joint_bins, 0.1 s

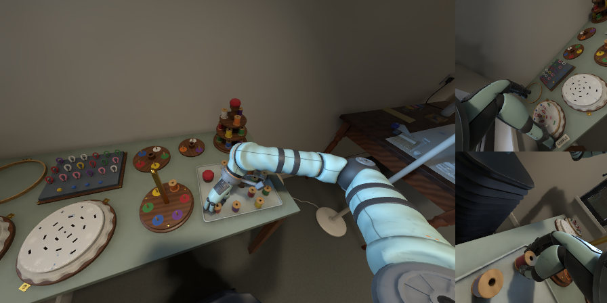R joints 63 61 -56 114 120 -74 -29, 418 -111 38, 0 0 -100, -30 95 0, 20, tips 12 24 104, 21 57 106, 5 56 105. L joints -35 86 89 121 136 -110 59, 349 439 339, -1 0 -100, -100 0 1, 81, tips 13 10 103, 18 -89 104, 3 -90 105. Torso joints 148. Base. Head -20 31. Camera 211 -30 519, 64 -29 -71, -33 -94 9

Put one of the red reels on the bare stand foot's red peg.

140 119 126 117 142 114 122 15 128 128 128 128 128 128 128 128 128 128 128 128 128 128 128 128 255 128 128 128 128 128 128 128 128 128 128 128 128 128 128 128
